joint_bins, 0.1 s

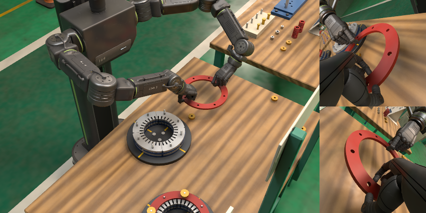R joints 93 10 -109 95 85 -35 10, 445 137 64, 1 0 -100, 20 98 0, 14, tips 14 21 91, 15 57 92, 6 37 53, -9 35 47, -18 35 42. L joints 101 61 -122 83 138 -69 -98, 481 321 64, 1 1 -100, 20 98 1, 12, tips 15 -24 90, 14 -60 91, 5 -37 55, -8 -34 49, -18 -34 44. Torso joints 714. Base. Camera 1167 -691 1172, -51 47 -72, 69 73 -1

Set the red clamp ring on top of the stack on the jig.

129 142 130 136 136 123 116 0 128 128 128 128 128 128 128 128 128 128 128 128 128 128 128 130 123 130 137 126 136 143 0 128 128 128 128 128 128 128 128 128 128 128 128 128 128 128 128 128 128 128
